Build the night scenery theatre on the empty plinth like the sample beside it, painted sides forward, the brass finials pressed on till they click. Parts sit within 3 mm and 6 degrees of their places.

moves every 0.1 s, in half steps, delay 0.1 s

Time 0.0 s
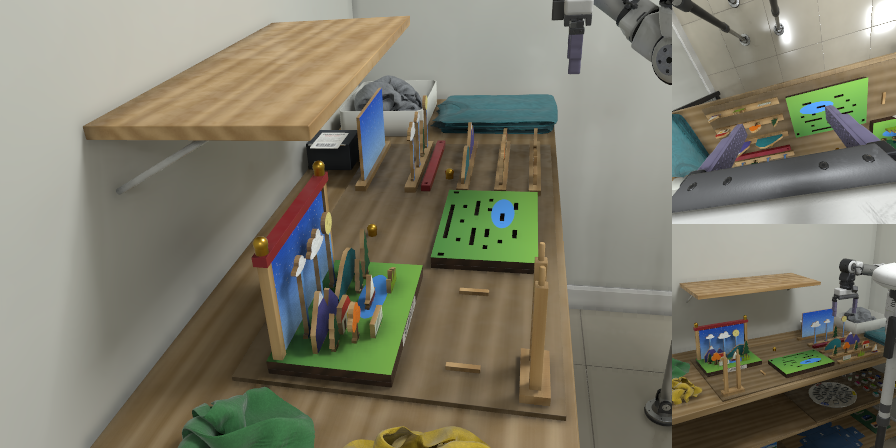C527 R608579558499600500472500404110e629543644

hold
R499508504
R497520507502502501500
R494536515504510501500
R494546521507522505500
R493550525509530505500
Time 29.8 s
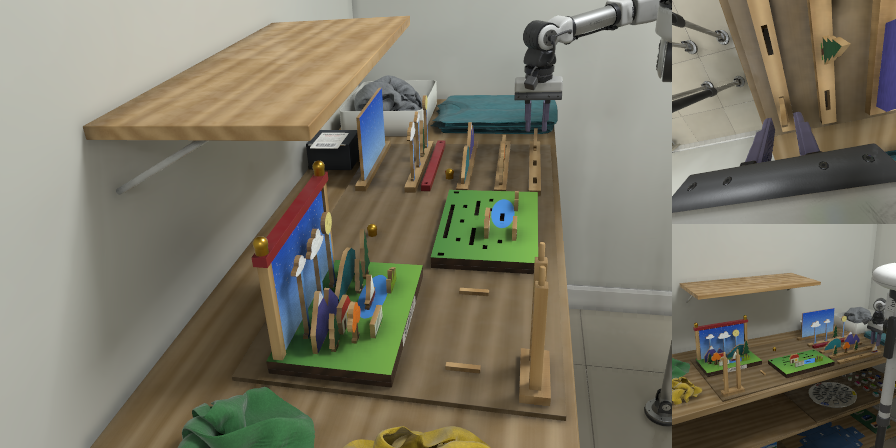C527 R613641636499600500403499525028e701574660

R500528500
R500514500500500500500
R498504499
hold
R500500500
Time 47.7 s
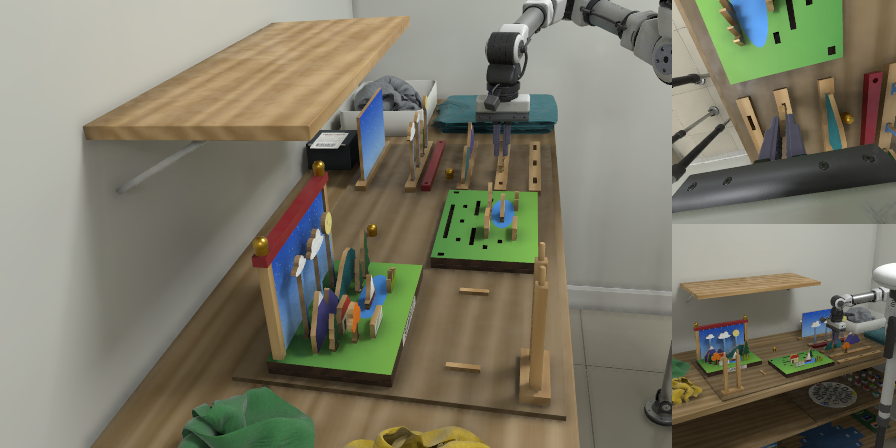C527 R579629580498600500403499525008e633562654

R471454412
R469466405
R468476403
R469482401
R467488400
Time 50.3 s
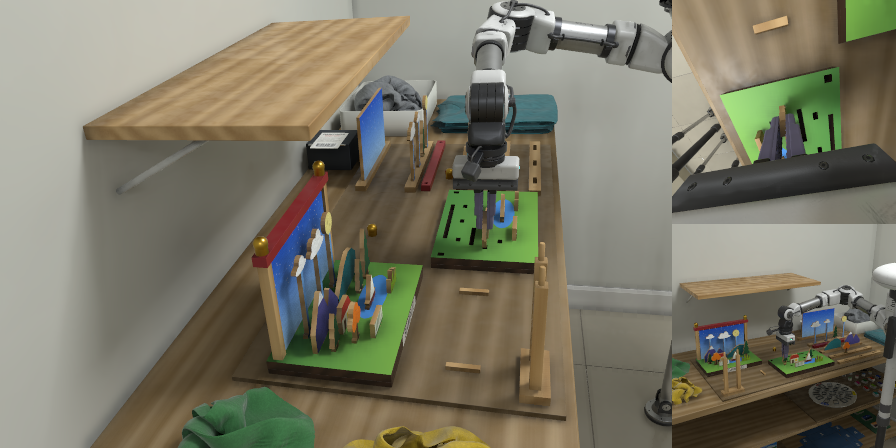C527 R556637509498600499403498525008e585566595

R500512500
R500520500
R500520500
hold
hold
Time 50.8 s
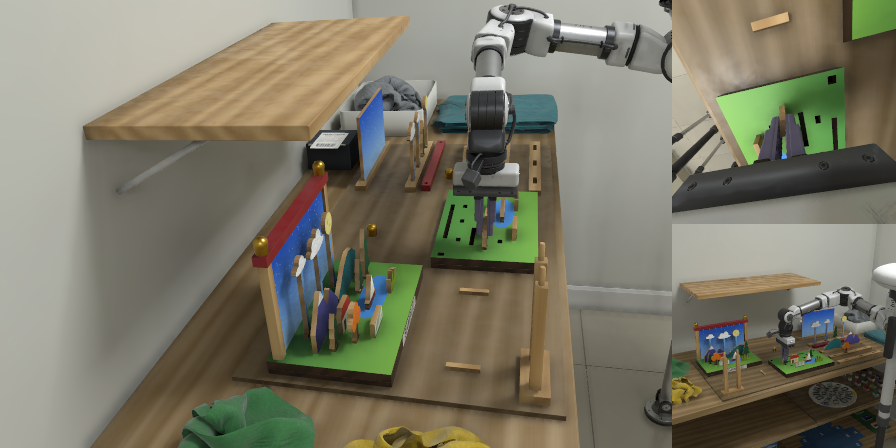C527 R556640508498600499403499525008e584567595

R500500500500500500510
R500500500500500500508
hold
hold
R498492499
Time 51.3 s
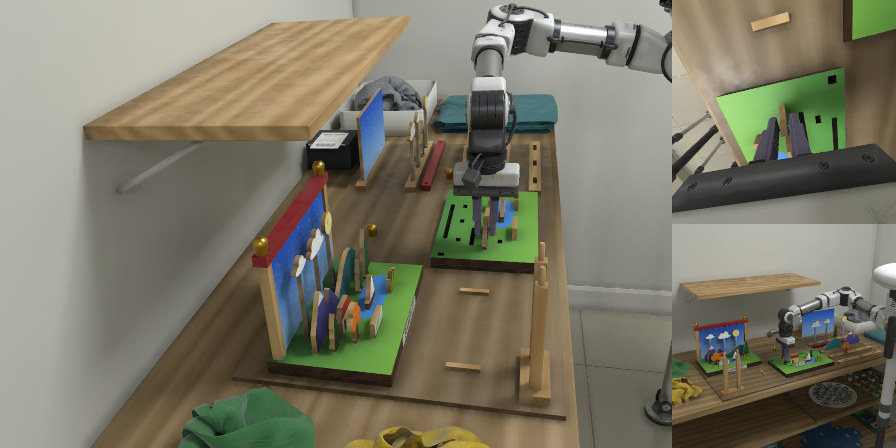C527 R557640508498600499403498525016e584567595

R497478501
R500462500
R500446500
R501446509
R502464524
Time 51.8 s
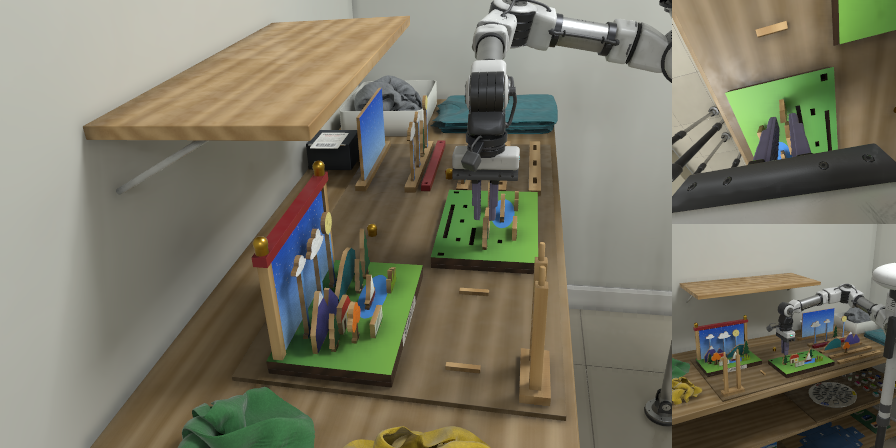C527 R556629509498600499403498525016e586562596

R503482548500500500507
R505490577
R506494596500500500513
R508498603
R507500605501500498500
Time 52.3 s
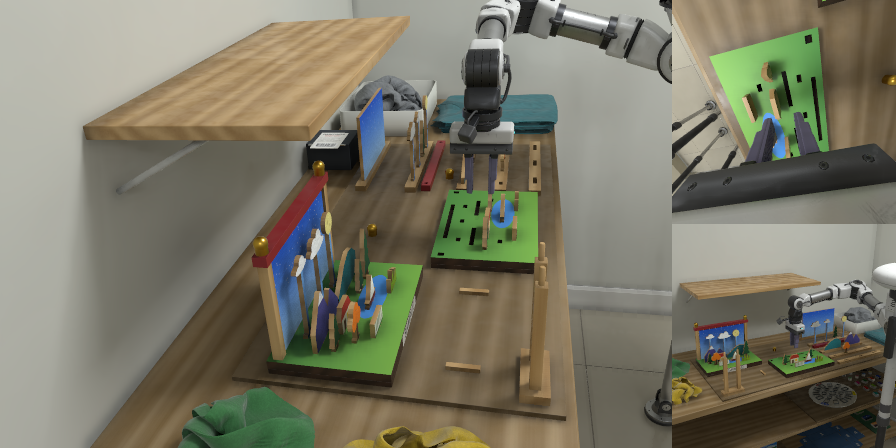C527 R558626530498600499403498525029e594559615

R507502605
R507502605
R508502608
R508504608
R507504605
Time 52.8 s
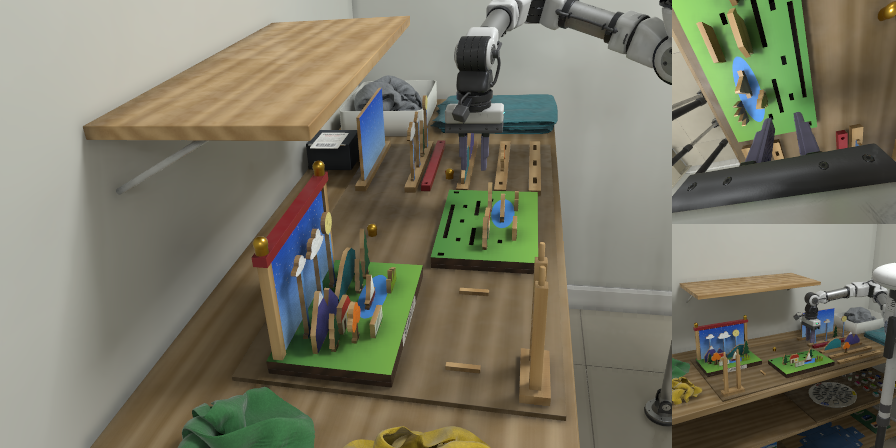C527 R560627560498600499403499525029e609559636

R507504605
R507506605
R507508605
R505508605
R505510594
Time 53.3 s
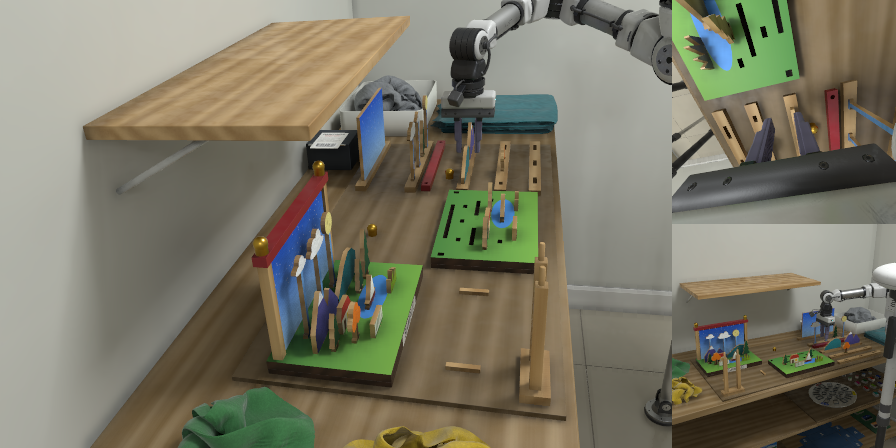C527 R562629589499600500403499525029e628561651

R507512577
R506514553
R501516526
R499514508
hold
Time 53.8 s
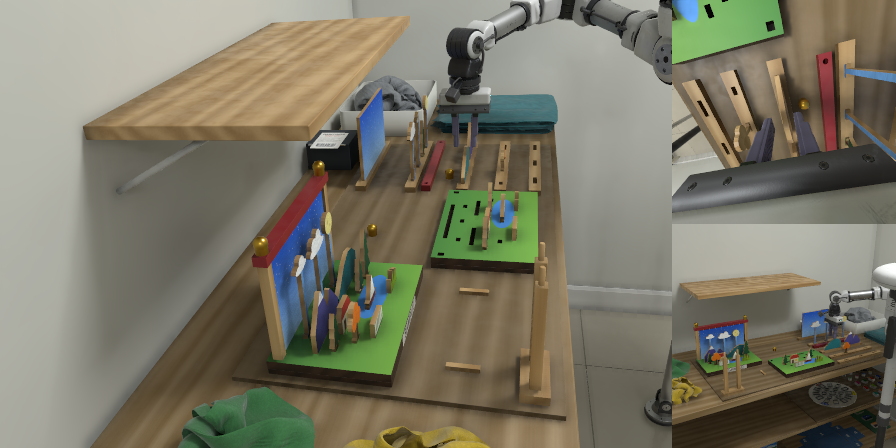C527 R562633601499600500403499525029e635564656

hold
hold
R500516500
R501530498
R501536498
R502534501500500500489
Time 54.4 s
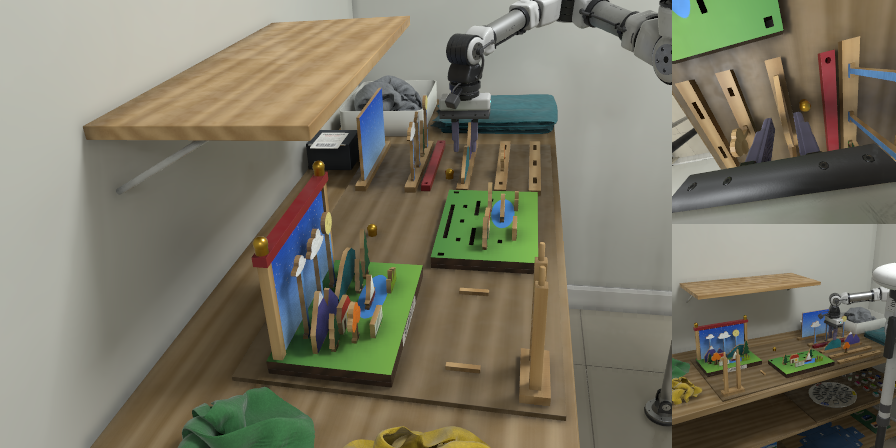C527 R563637601499600500403499525029e635566656

R500524500
R500512500
R500504500
hold
R500500500500500500483
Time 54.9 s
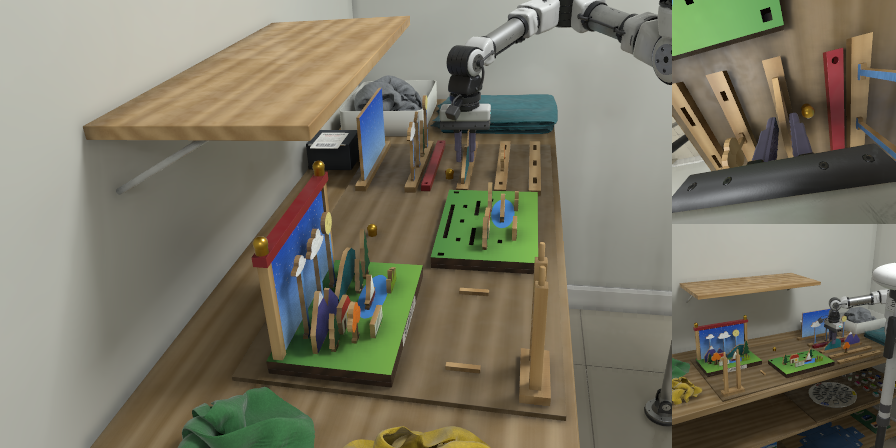C527 R563641601499600500403499525018e634568656

hold
hold
hold
R500498500
R500488500
R499472497
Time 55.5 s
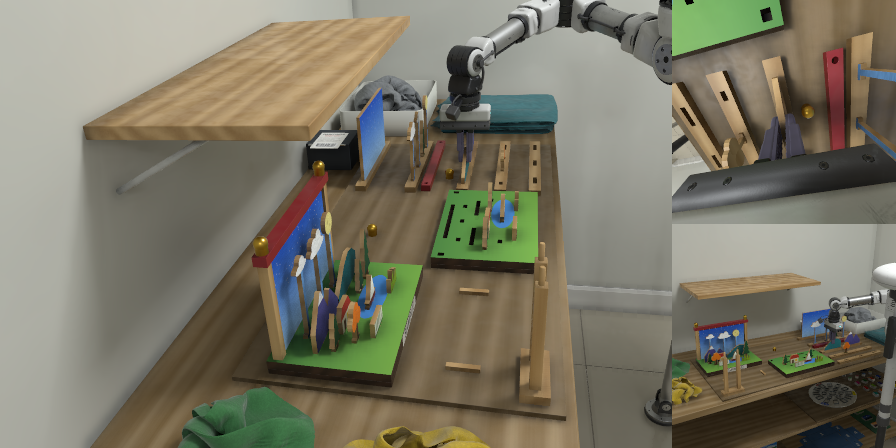C527 R563641601499600500403499525007e634567656

R499448485
R499432468
R497436441
R495450417
R495466406
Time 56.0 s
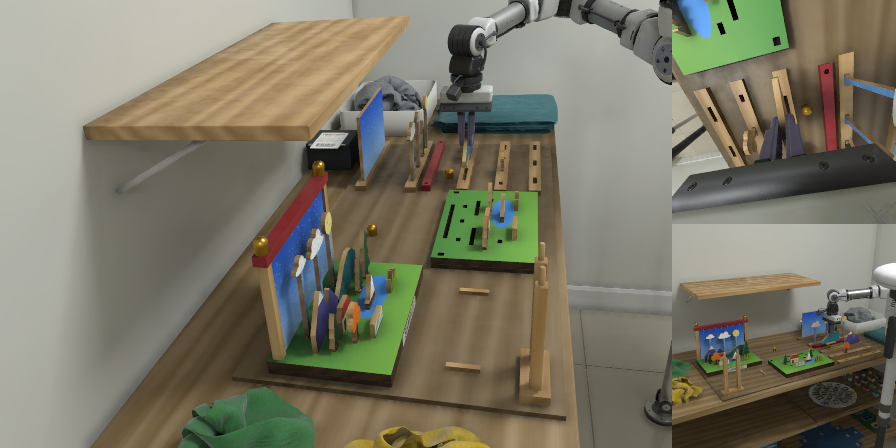C527 R562626591499600500403499525007e629559651

R494480402e439490458
R495492400e436498454
R496502398
R495514400
R495526404
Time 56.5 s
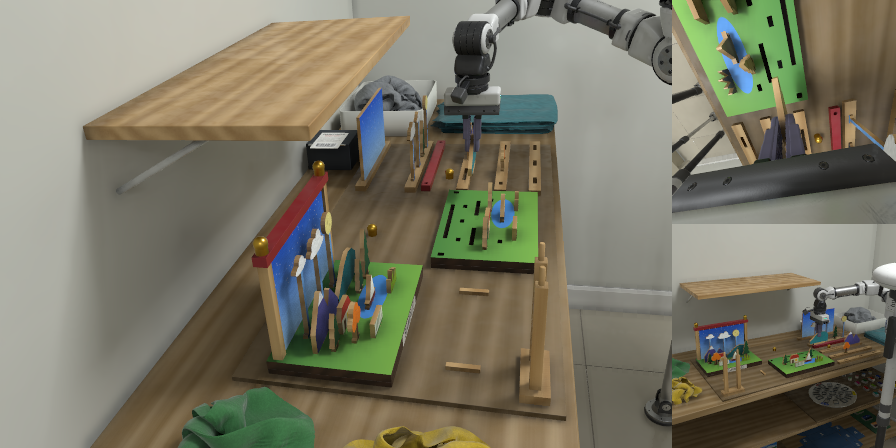C527 R561623564499600500403499525007e611558637

R496538426
R498546450
R499538474
R501526492
R502514501
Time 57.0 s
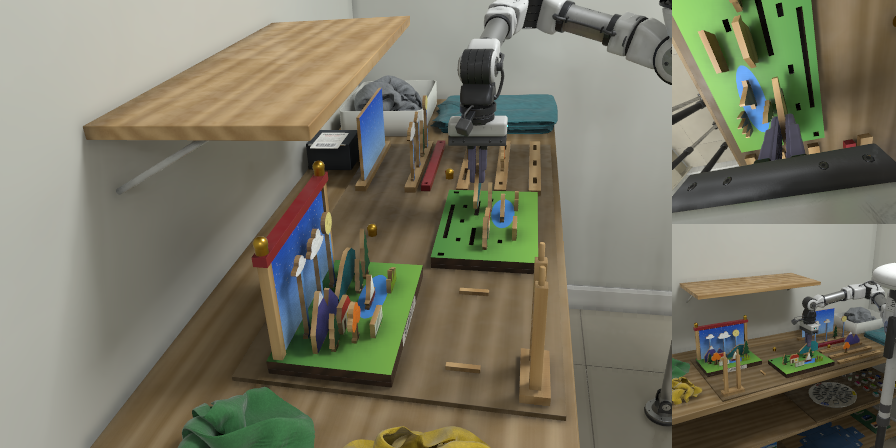C527 R560633549499600500403499525007e602562629

hold
hold
hold
R498502499
R498504499
R500506500
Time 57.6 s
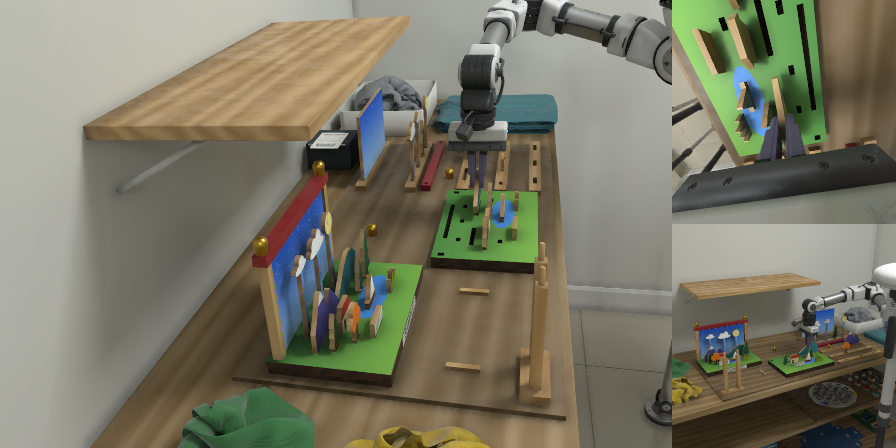C527 R560635549499600499403499525007e602563629

R500506500
R500506500
R500508500
R500514500
R500518500
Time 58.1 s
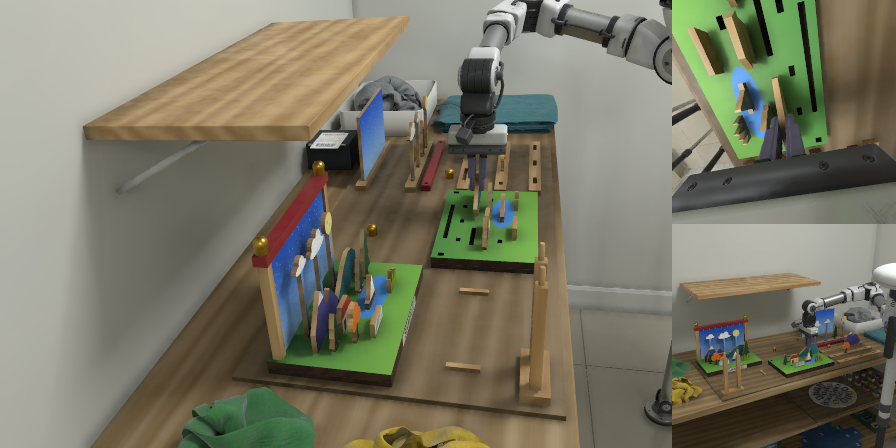C527 R560637549499600499403499525007e602564629

R500512500
hold
hold
R500500500500500500510
R500500500500500500509
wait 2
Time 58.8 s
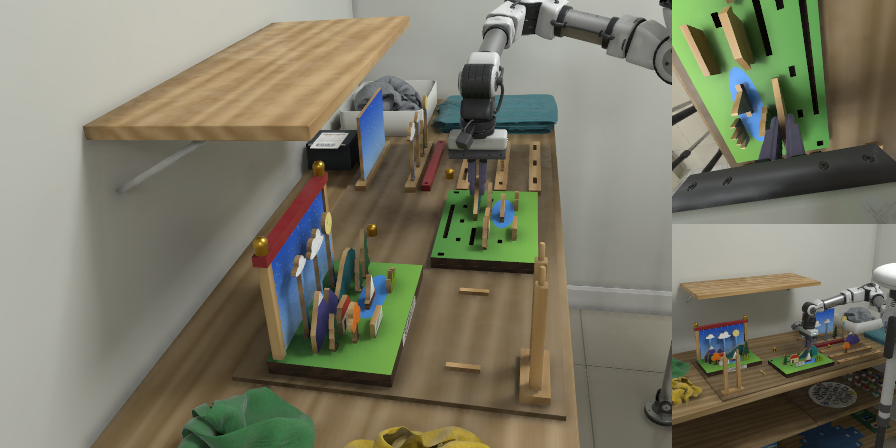C527 R560639549499600499403499525007e601564629

hold
hold
R500492500
R500480500
R501468503
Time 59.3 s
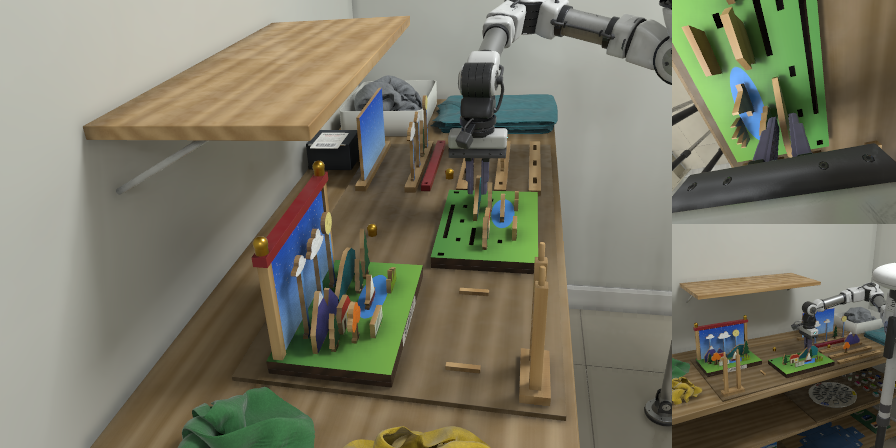C527 R560637549499600499403499525016e602563629

R503460508
R510458523500500500503
R521464551
R532472574500500500512
R540480586
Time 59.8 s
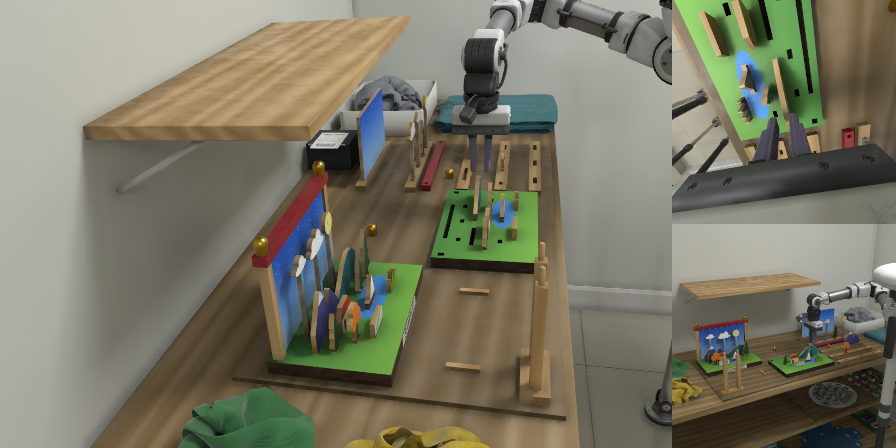C527 R565627559498600500403498525023e611558638

R542486588
R541492590
R541496590
R543500591
R543504591
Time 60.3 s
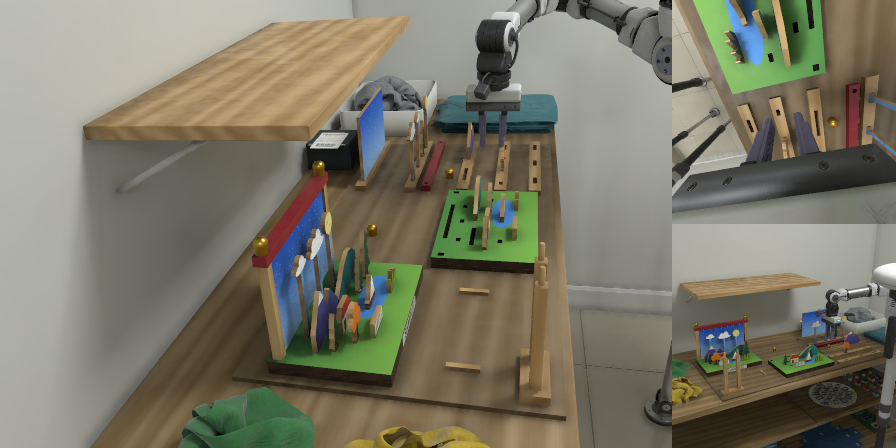C527 R576625584498600499403498525028e635558654

R541510590
R536516580
R529524564
R521526542
R509524521
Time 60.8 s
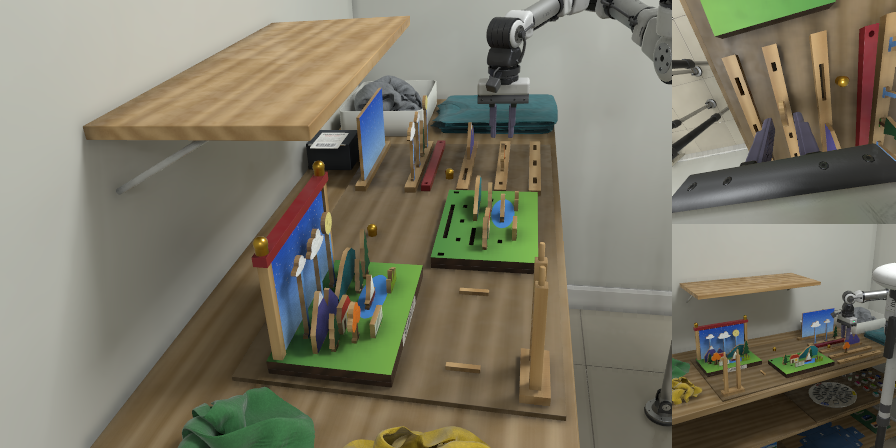C527 R585630603499600500403499525028e655562661

R502518505
hold
hold
hold
R500514500
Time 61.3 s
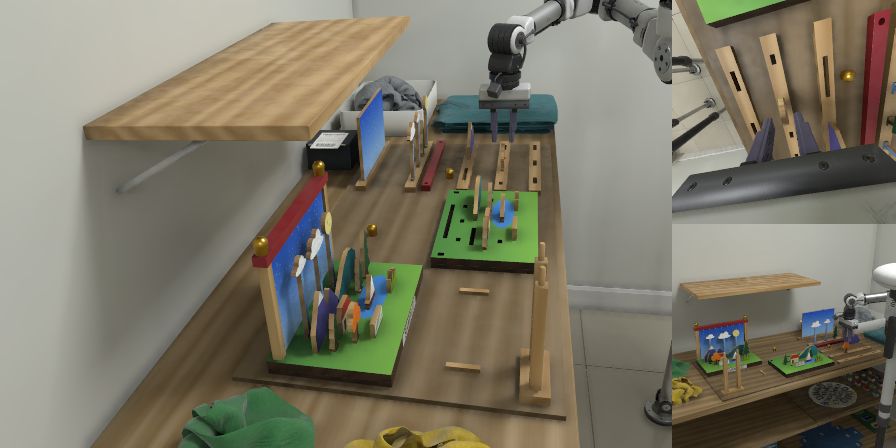C527 R585632604499600500403499525028e656563662

R499528497
R499532497
R500530500500500500489
R500522500
R500512500
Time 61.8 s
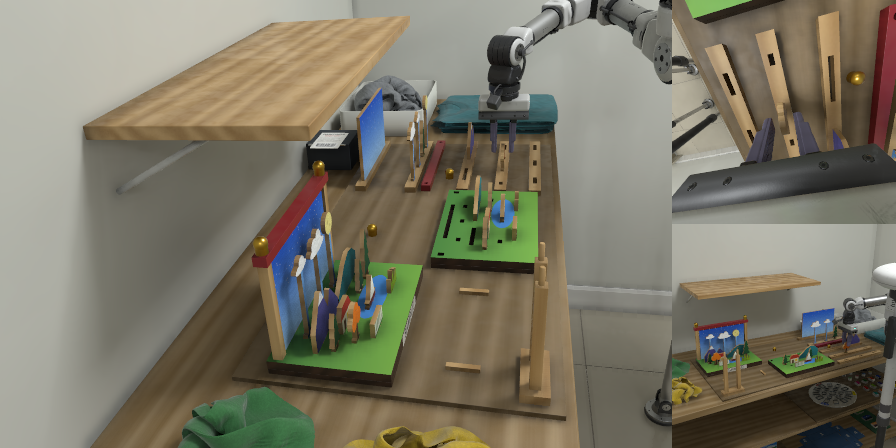C527 R585640604499600500403499525028e654566662

hold
hold
R500500500500500500483
hold
hold
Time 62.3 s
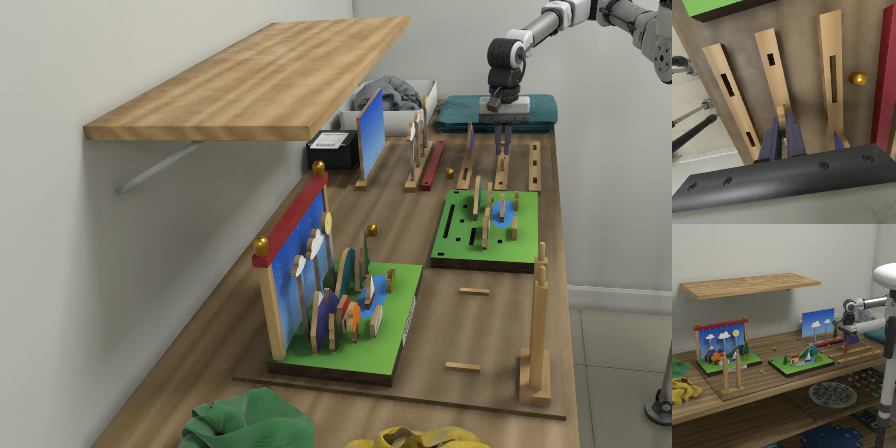C527 R585640604499600500403499525008e654567662

hold
R500498500
R500486500
R499472497
R495452479
R490440458
R486444435
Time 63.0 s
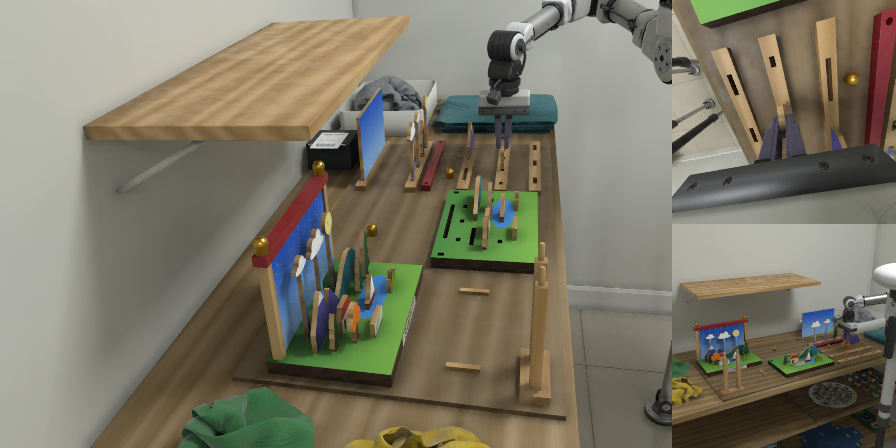C527 R585632601499600500403499525007e652562661

R480454418
R477464408
R477470404
R477476402
R477480402
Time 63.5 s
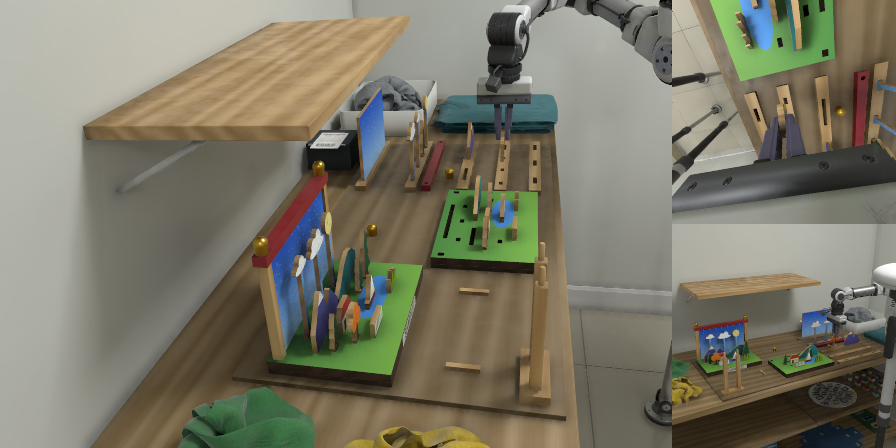C527 R579621577499600500403499525007e629554650

R475484401e412508445
R475488401e409528442
R476492399e415516432
R476494399
R478496400
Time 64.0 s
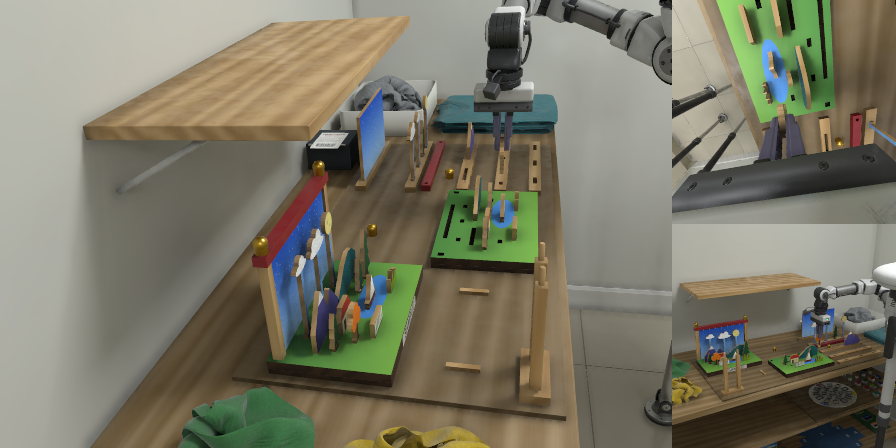C527 R573618549499600500403499525007e606556631

R478500400
R475508401
R475514401
R479526409
R483538421
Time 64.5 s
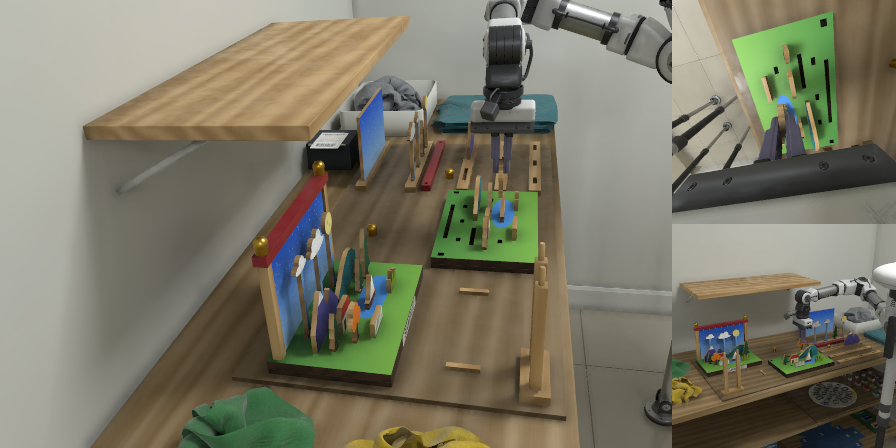C527 R566619522499600499403499525007e591557607

R489550451
R495556479
R498546495
R500528500
R500514500
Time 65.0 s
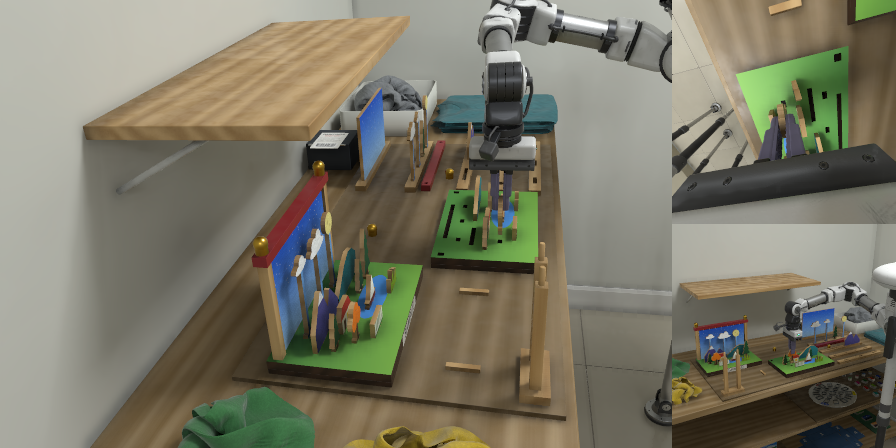C527 R564632513498600499403499525007e587563601

hold
hold
hold
R502502501
R502504501
R500506500
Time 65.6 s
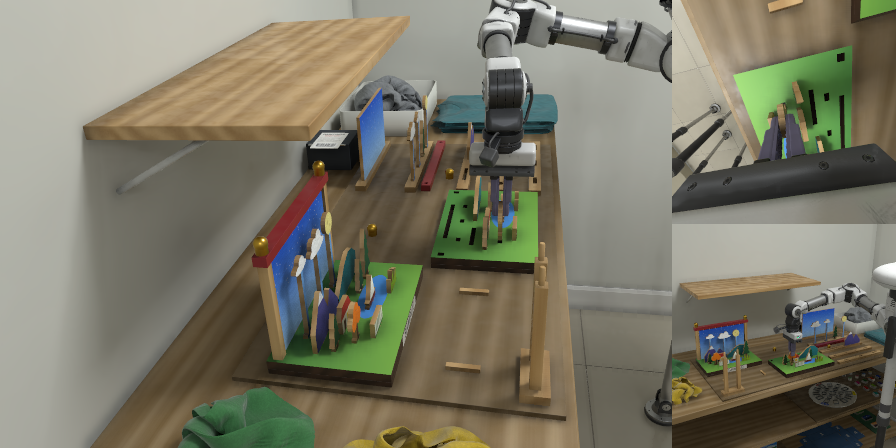C527 R565633513498600499403499525007e587563601

R500506500
R500508500
R500508500
R501512498
R500518500
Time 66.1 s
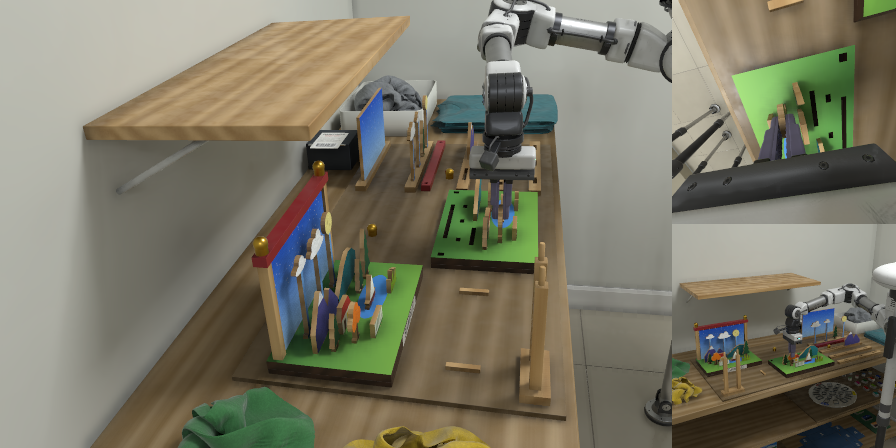C527 R564635513498600499403499525007e587564601

R500514500
hold
hold
R500500500502500501510
R500500500502500501508
hold
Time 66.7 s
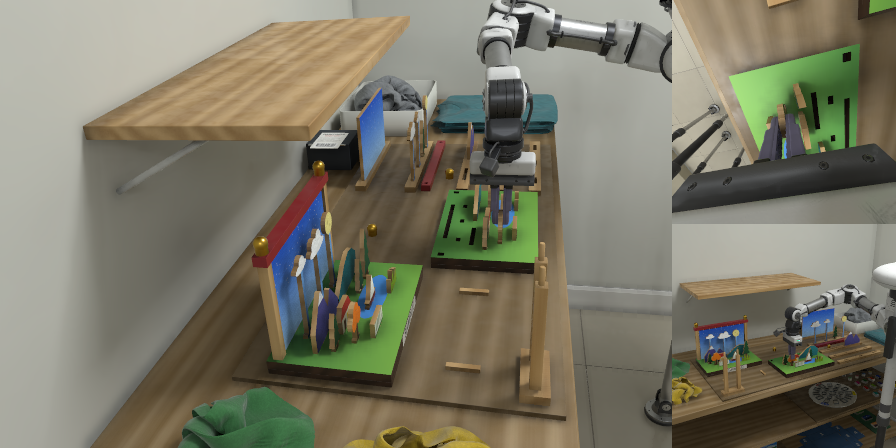C527 R564637513498600500403498525007e586565600

hold
hold
hold
R500496500
R500484500
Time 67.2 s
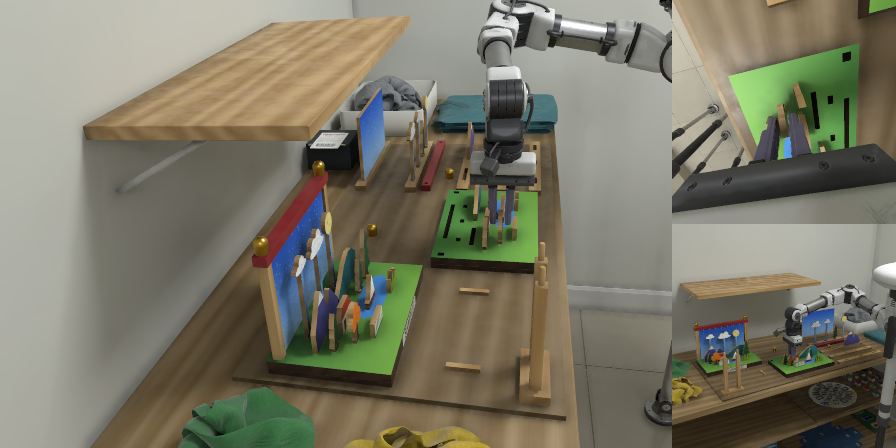C527 R564637513498600500403498525015e586565600

R499470502
R500462506
R501460520500500500505
R504466551
R506472581500500500513
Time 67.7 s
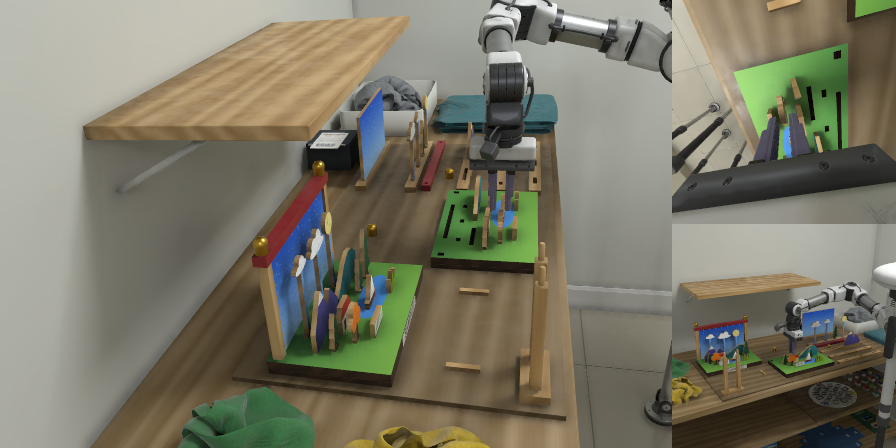C527 R565629516498600500403498525015e589560606

R507480601
R508486608
R508488610
R508490610
R508494610
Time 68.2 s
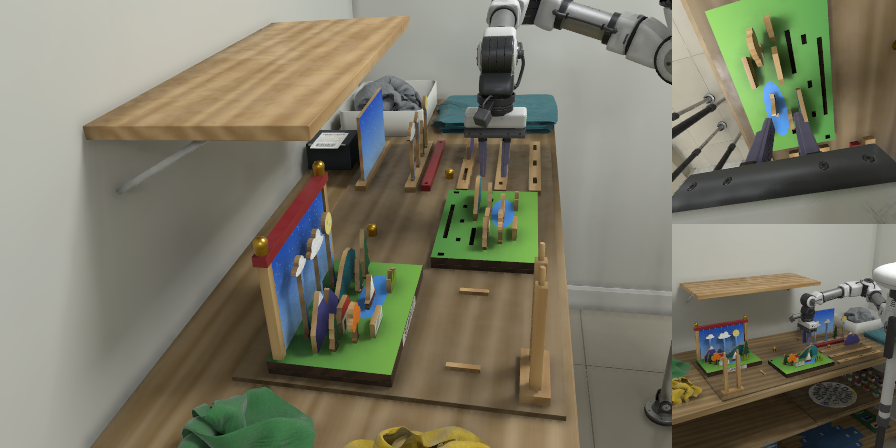C527 R567624544498600500403498525028e605557630

R508496610
R508496610
R508496608
R508498608
R506498609
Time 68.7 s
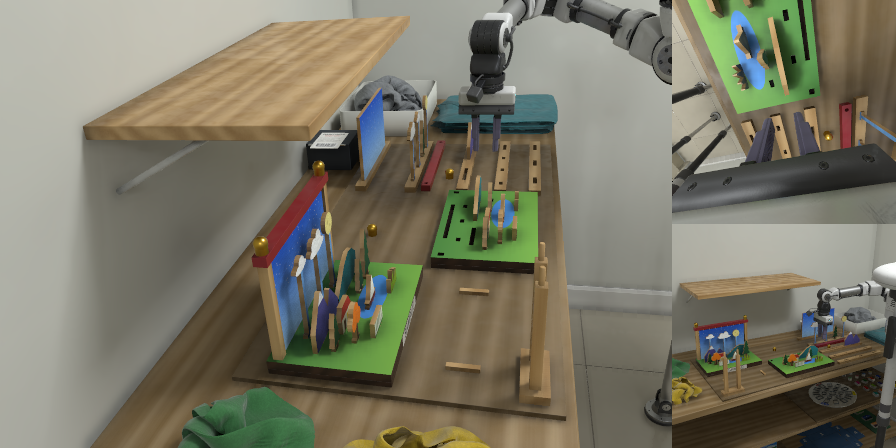C527 R569623574498600500403498525028e626559649

R506498609
R508500610e578520542
R508502610
R508502610
R508502610501500498500
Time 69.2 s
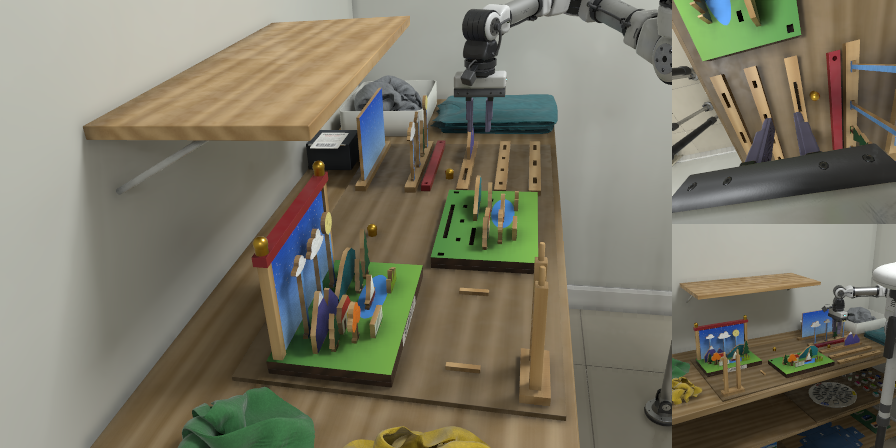C527 R571623605498600500403498525028e647563660

R508504610
R508508608
R508508603
R507510590
R505512572
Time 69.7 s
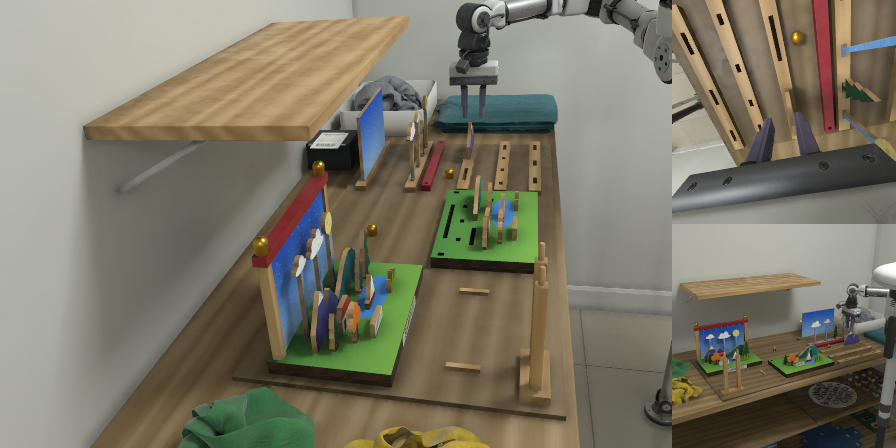C527 R573624634499600500403499525028e660567663

R501516543
R500516517
R500510504
hold
hold
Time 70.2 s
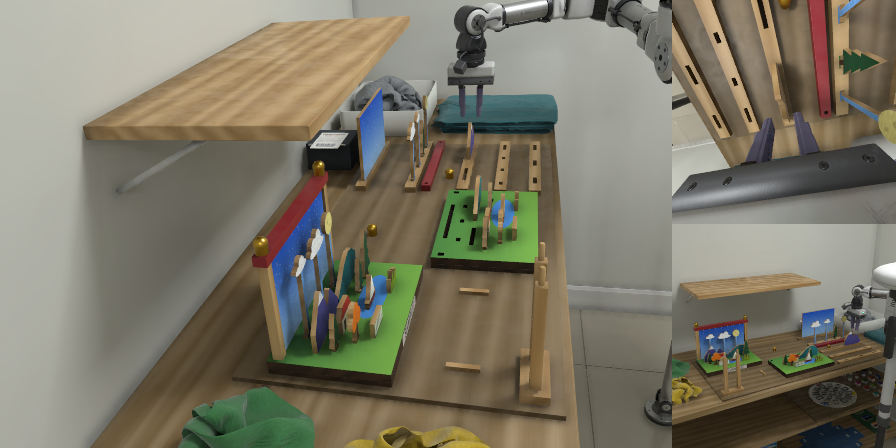C527 R573627642499600501403499525028e662569664

hold
R499518497
R501538498
R501546498497500501500
R500540500497500501489
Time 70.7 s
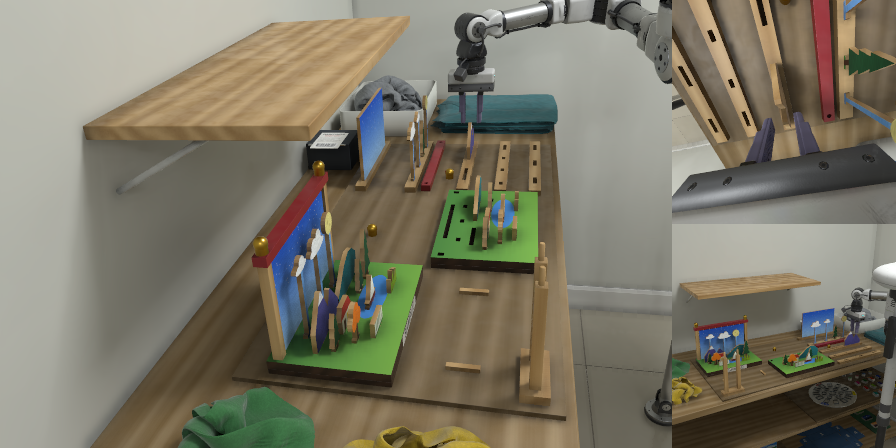C527 R573634642499600500403499525028e662572664

R500528500500500500500
R500516500
hold
hold
R500500500500500500483
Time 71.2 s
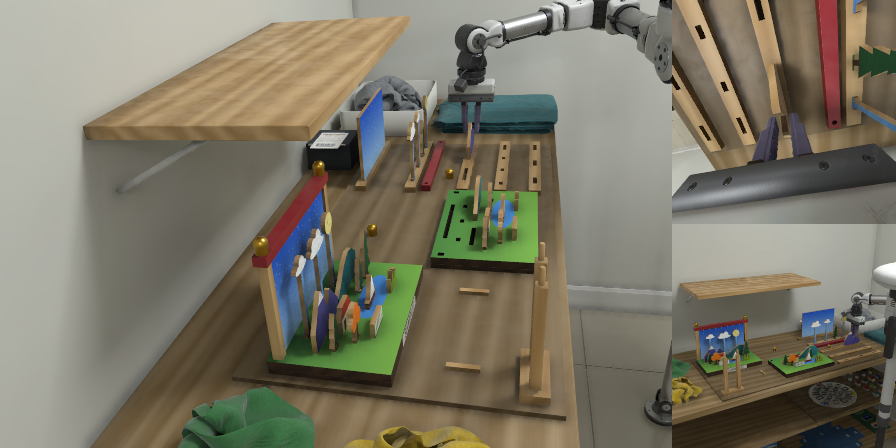C527 R573638642499600500403499525017e662574665

hold
hold
hold
R500498500
R500486500
R500470496
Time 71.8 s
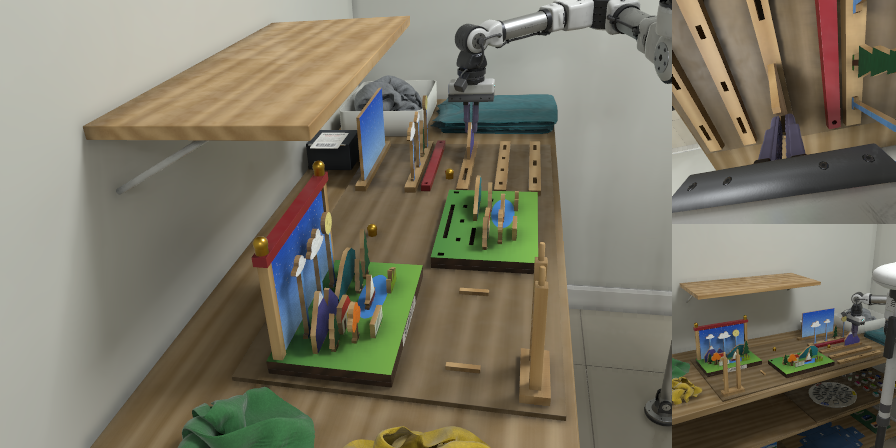C527 R573637642499600500403499525007e662573665

R497454480
R493444457
R489446434
R485454415
R484462406
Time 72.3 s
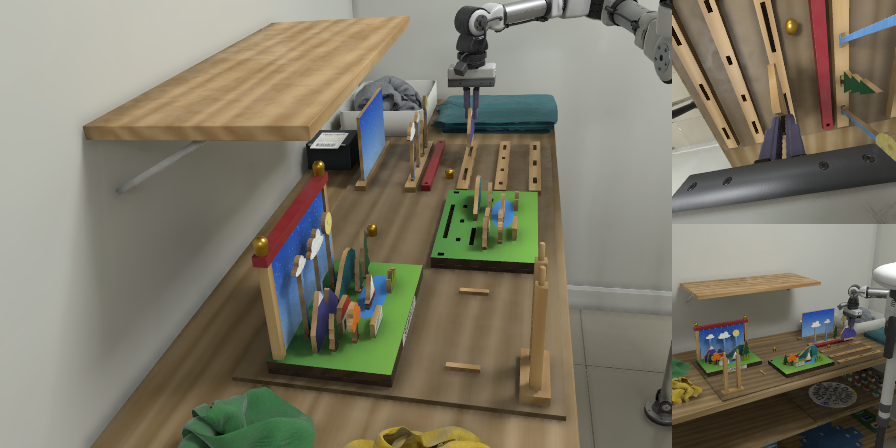C527 R571624628498600500403498525007e656566662

R483468404
R482472401
R482476401
R482478399
R482480399
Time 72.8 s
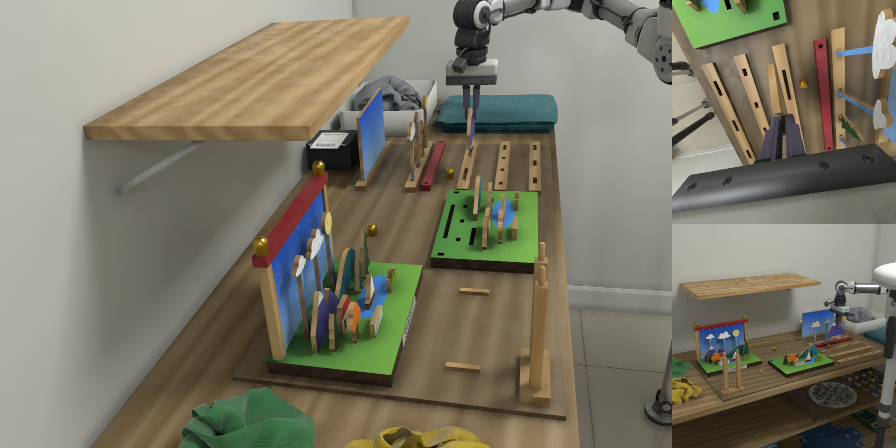C527 R566616601499600500403499525007e639559656

R484482400
R482484399
R482486399
R482490399
R482492399
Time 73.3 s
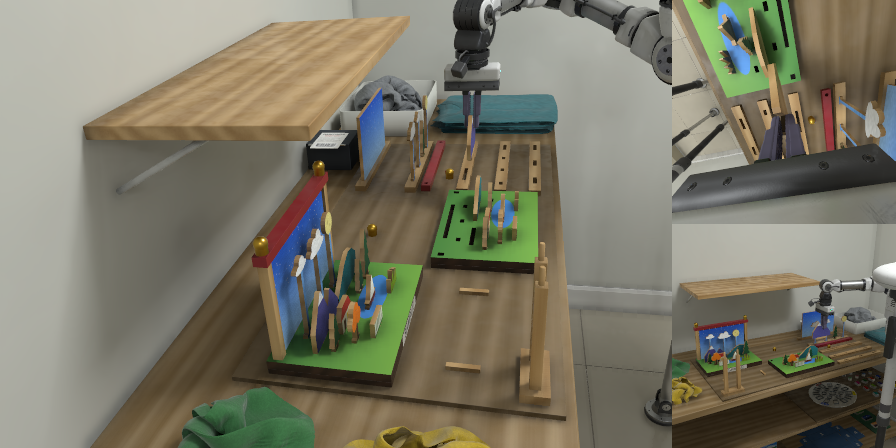C527 R562612573498600500403499525007e620554644

R482492399
R483494397
R483498397
R482502399
R482506399
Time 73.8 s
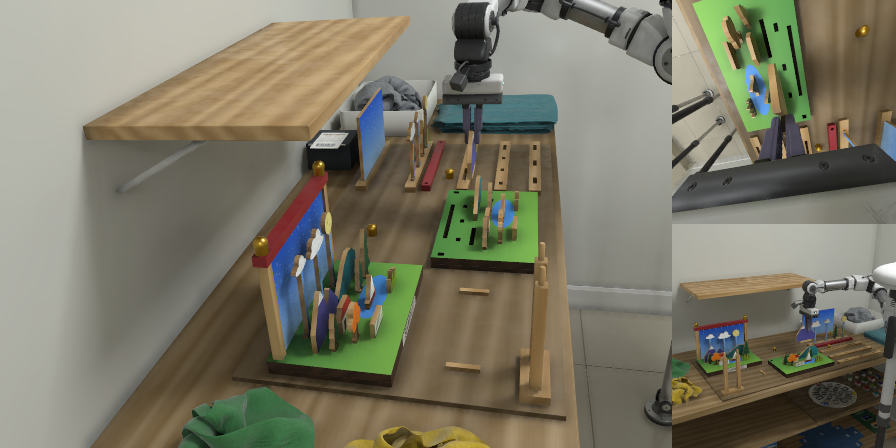C527 R557611545499600499403499525007e602552625

R482514401
R483524408
R489538432
R494550459
R498560482
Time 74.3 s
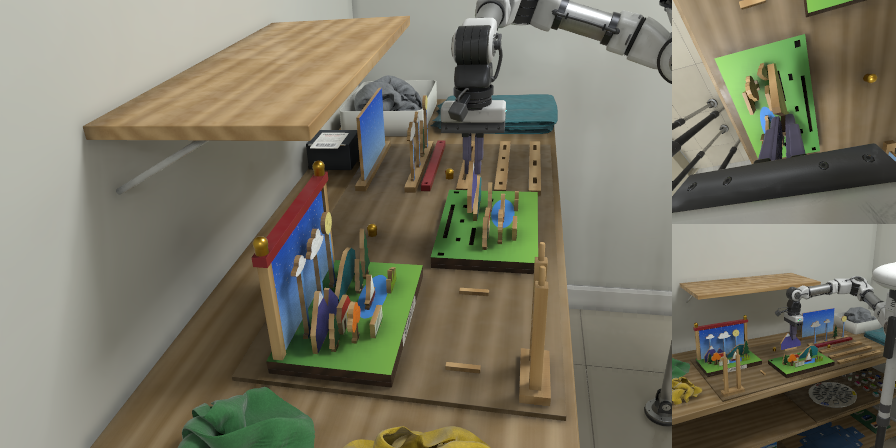C527 R554619524498600499403498525007e591556607

R500562496500500500500
R500550500
R502532501
R502514501
hold
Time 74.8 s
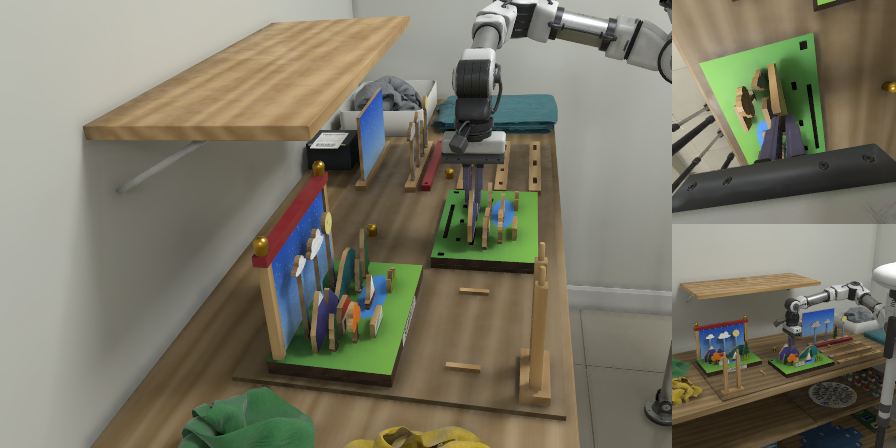C527 R554631523498600499403499525007e590561607

hold
R500502500
R500506500
R500506500
R500506500
R500506500
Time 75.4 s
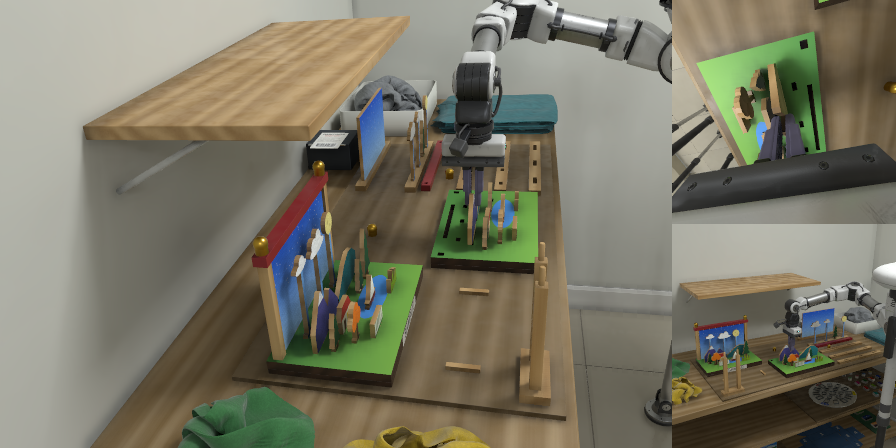C527 R554632523498600499403498525007e589562607

R501508498
R501514498
R500518500
R500512500
hold
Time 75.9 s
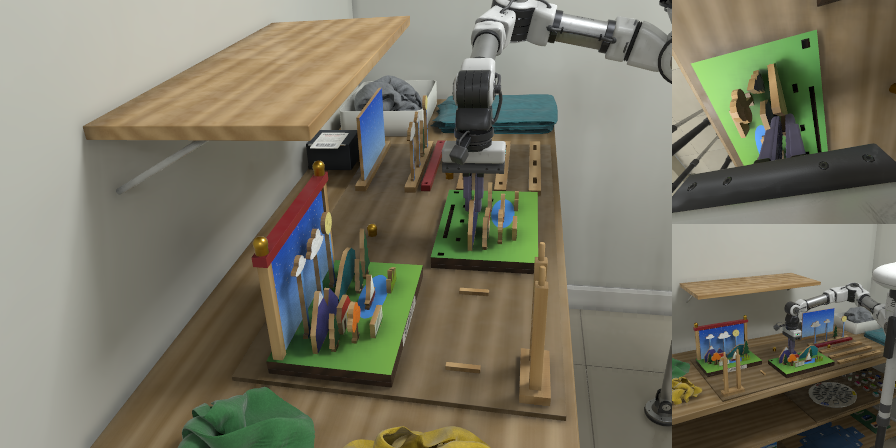C527 R554635523498600499403499525007e589563607

hold
R499500502500500500510
R499500502500500500509
R500500500
hold
hold
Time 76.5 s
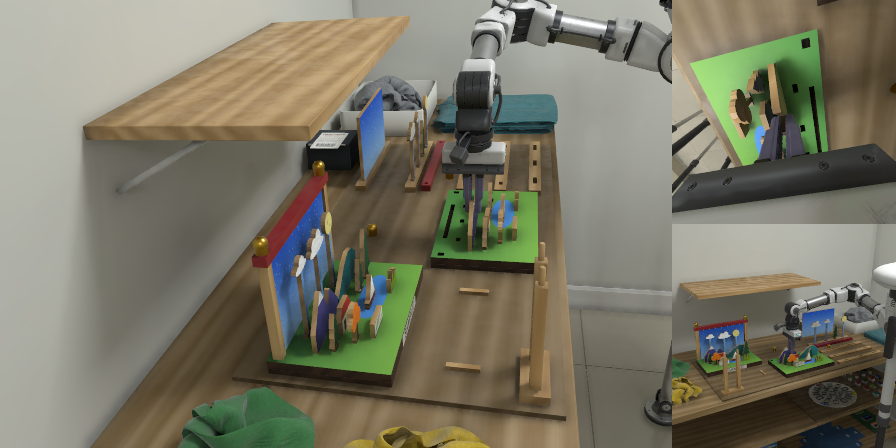C527 R554635523498600499403498525016e589563607

hold
R500498500
R500486500
R499472502
R502466507
R503468516500500500504
